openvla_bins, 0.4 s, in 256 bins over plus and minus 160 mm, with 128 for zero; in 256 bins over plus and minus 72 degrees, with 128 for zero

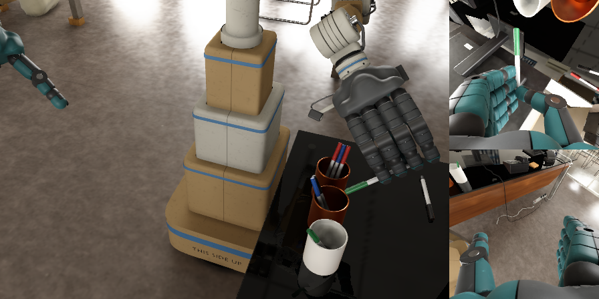R -448 -89 834, 33 94 -8, -85 26 -47, 156, tips 0 -96 181, 43 93 184, 14 93 184, -14 93 184, -43 93 184. L 326 15 726, 44 89 -12, 35 -5 93, 0, tips 0 -5 170, 43 -27 185, 14 -27 185, -14 -27 185, -43 -27 185. Camera 744, 0 -74 -68

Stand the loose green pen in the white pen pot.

128 128 128 128 128 128 255 128 128 128 128 128 128 128 128 128 128 128 128 128 128 128 109 151 87 130 171 136 0 128 128 128 128 128 128 128 128 128 128 128 128 128 128 128
